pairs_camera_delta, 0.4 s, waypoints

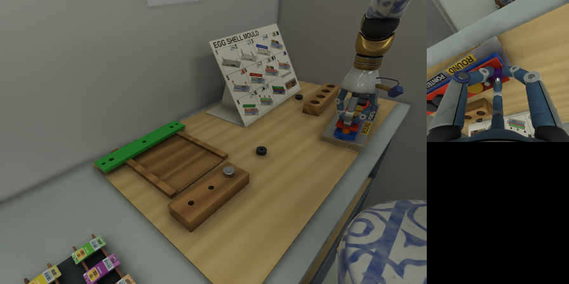R 388 -63 680, 4 84 55, -99 -3 12, 18, tips 0 -16 146, 14 9 146, -16 9 146. Base. Camera 425, -5 -83 -55

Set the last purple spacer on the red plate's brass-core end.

position x=+0 y=+0 z=+0 grip=+5 thumb thumb_x=+0 thumb_y=-2 thumb_z=+0 index index_x=+2 index_y=+1 index_z=+0 middle middle_x=-3 middle_y=+1 middle_z=-1
